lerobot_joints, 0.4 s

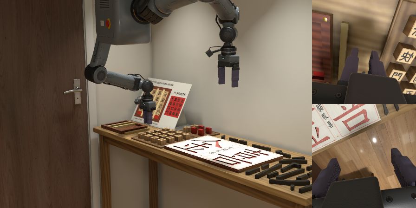R joints -32 107 16 130 -68 0 137, 325 -399 382, 0 0 -100, 0 -100 0, 94. L joints -22 1 21 100 -41 -76 35, 260 342 65, 0 0 -100, 25 -97 0, 22. Torso joints 718. Base. Camera -797 -2146 692, 40 90 -19, 91 -41 -2
{"right_j1.pos": -32.0, "right_j2.pos": 106.7, "right_j3.pos": 16.2, "right_j4.pos": 129.8, "right_j5.pos": -68.1, "right_j6.pos": 0.3, "right_j7.pos": 136.9, "right_grip.pos": 100, "left_j1.pos": -22.5, "left_j2.pos": 1.2, "left_j3.pos": 21.5, "left_j4.pos": 99.8, "left_j5.pos": -40.5, "left_j6.pos": -75.8, "left_j7.pos": 34.5, "left_grip.pos": 24, "t1.pos": 717.7, "forward.pos": 0.0, "left.pos": 0.0, "turn_left.pos": 0.0}

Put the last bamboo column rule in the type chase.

{"right_j1.pos": -32.1, "right_j2.pos": 106.7, "right_j3.pos": 16.2, "right_j4.pos": 129.9, "right_j5.pos": -68.1, "right_j6.pos": 0.3, "right_j7.pos": 136.9, "right_grip.pos": 100, "left_j1.pos": -25.3, "left_j2.pos": 1.6, "left_j3.pos": 26.7, "left_j4.pos": 98.6, "left_j5.pos": -42.9, "left_j6.pos": -71.8, "left_j7.pos": 32.0, "left_grip.pos": 24, "t1.pos": 717.6, "forward.pos": 0.0, "left.pos": 0.0, "turn_left.pos": 0.0}
